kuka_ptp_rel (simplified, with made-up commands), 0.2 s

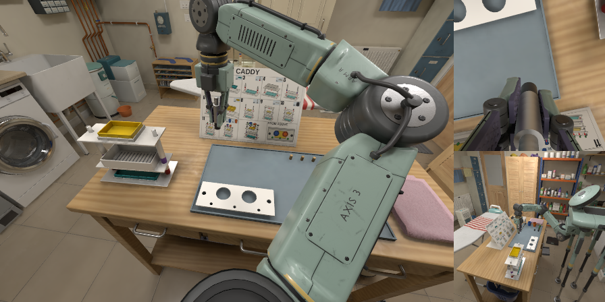R joints 41 118 -72 93 120 -105 -105, 681 104 214, 0 0 -100, 25 97 0, 17. Torso joints 607. Base. Head 8 42. Camera 238 12 493, 73 10 -68, 14 -99 0

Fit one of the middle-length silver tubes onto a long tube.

PTP_REL {A1 -6.58, A2 1.07, A3 -0.37, A4 -2.29, A5 0.50, A6 -0.65, A7 4.61}
GRIP(7.3)
